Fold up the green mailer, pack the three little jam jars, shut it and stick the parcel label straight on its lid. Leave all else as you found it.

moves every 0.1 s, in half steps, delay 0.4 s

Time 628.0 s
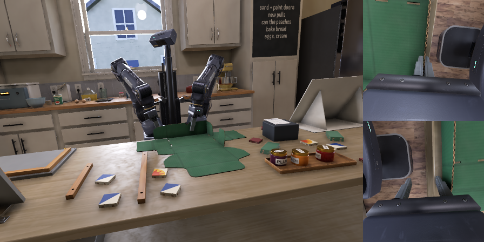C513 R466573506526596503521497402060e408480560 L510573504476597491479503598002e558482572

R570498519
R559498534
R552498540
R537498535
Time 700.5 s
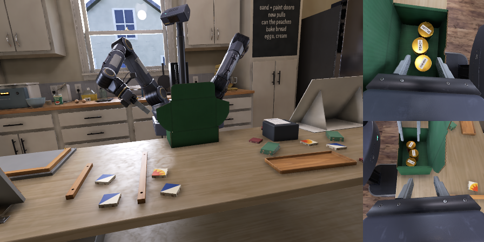C513 R461538468571570505521486403050e423457533 L516558490445583489477498597064e586460541

R514468488512500484500 L567474507562418521500
R523442476523500471500 L567476507562420521500
R536420467534498461500 L565476506563418520500
R553420467530498463500 L559482504563422520494
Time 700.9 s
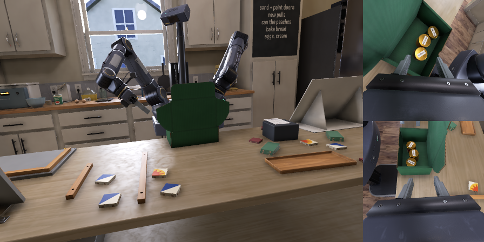C513 R462537468572569506521487403050e423457532 L527549491440579490438462569064e589455552

R568430470523500471500 L553486505567424523493
R579450482514500483500 L547492506572428524500
R586468490 L541496508575430525500
R578486501 L537500505575434525500
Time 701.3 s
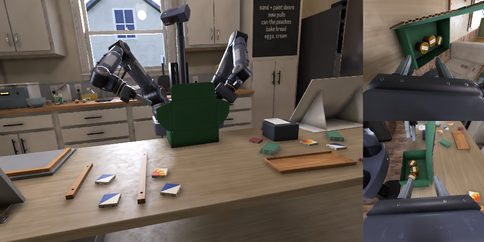C513 R467525462584551517520499402050e421461525 L540544492435575488424435503055e590453560

R573492508 L537500505576432527497
R567498514 L537498505573432526500
R560498515500500500460 L535498501573434526500
R539498513500500500460 L536496483570438524500e502512470
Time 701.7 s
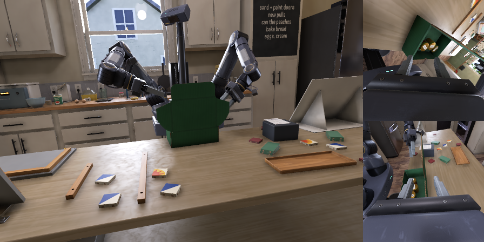C513 R483516458589541521520506402050e423464519 L549542493429569491451441436054e591453560

R515498506500500500460 L535494456560446522496e500518454
L529490418538464516500
R498500501499500498460 L521488388515484508500
R498500501500500500467 L506486381
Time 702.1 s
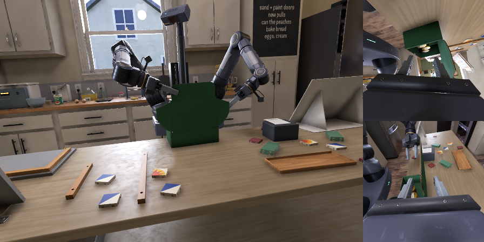C513 R495516460589541521521506402050e426463519 L556542493422562490493475403051e592454557

L487486389498500501500
L455490422
L431496460
L445496487
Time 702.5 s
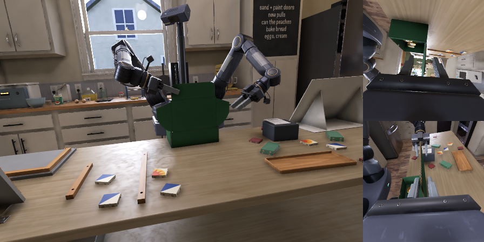C513 R497516460589541521520505402019e427462519 L562541478419556487520505402047e592460545

L477498499
L499498503
hold
hold
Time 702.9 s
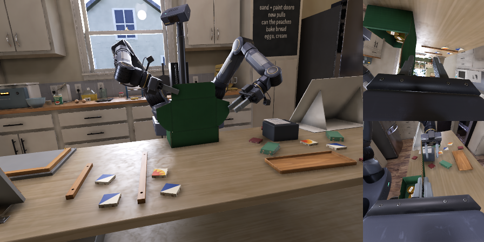C513 R497516460589541521520506402002e427462519 L553539460418556487519505402047e589465534

hold
hold
R499496503
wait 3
L498498526499500503500
L493496549499500507500
L481494558499498510500
L470496553497498515500
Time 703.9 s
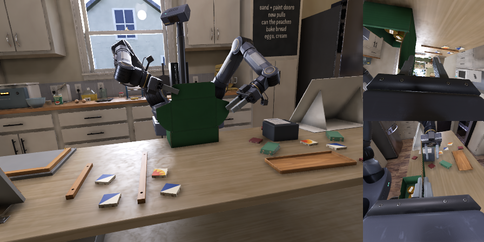C513 R497516460589541521520506402002e427462519 L552539460418556486520505402047e588465534

L454496541496500518500
L443496529496500518495
R503498501497504499500 L436494512497500515500
L437492498499500510478
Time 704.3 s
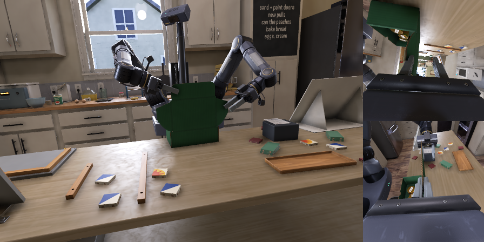C513 R497516461589541522521506402002e427462519 L550539467416553485520505402046e590462539

L440490482
L445490475
L463492479
hold
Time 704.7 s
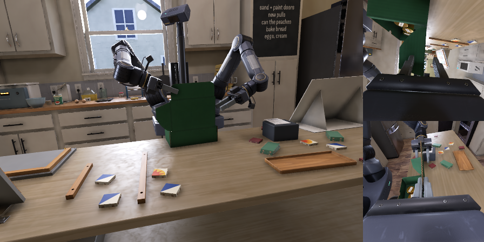C513 R496516460589541522522506403002e427463518 L541538473411542483521505402047e590461542

hold
L501498502500500500475
hold
hold
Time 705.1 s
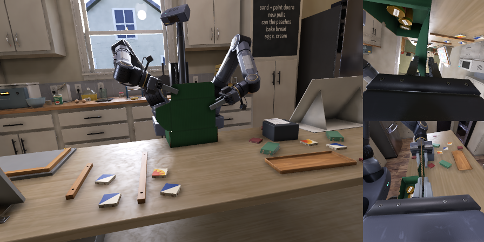C513 R496516460589541521520505402002e427462519 L530537469410541484520505402025e587461538

hold
hold
L501500502
hold
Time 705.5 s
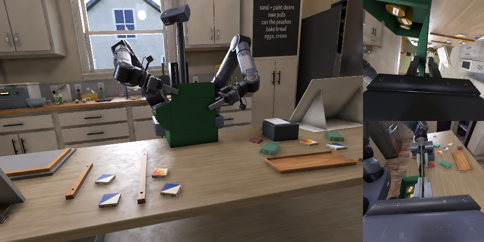C513 R496516460589541521520505402002e427462519 L530536469410541484520506402025e587461538

hold
R501498502500500500523
hold
hold
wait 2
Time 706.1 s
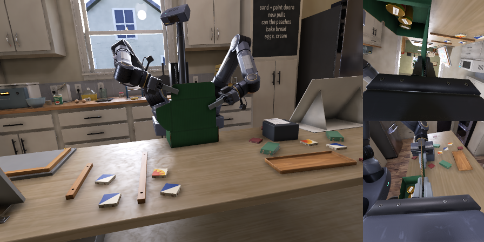C513 R497516460589541521521505402002e427462519 L530537469410541485519505402007e587462538

R499498503
R491498500
R477500496
R453502489
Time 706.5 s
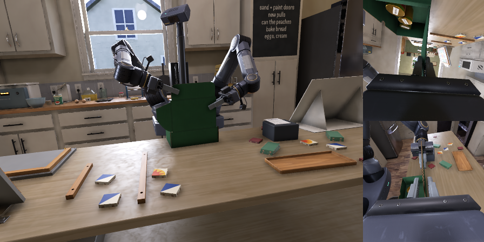C513 R497516460589541521521505402025e427462519 L530537469410541484519505402007e587462538

R431506483
R426518469500500500482
R444540455
R465564457499500507475
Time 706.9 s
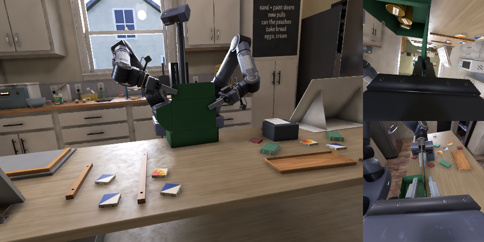C513 R494516460589541521521505402025e426463519 L530537469410541484519505402007e587462538

R483586477496500518500
R492582507493500524500
R490566528495500523500
R490538544497500511500
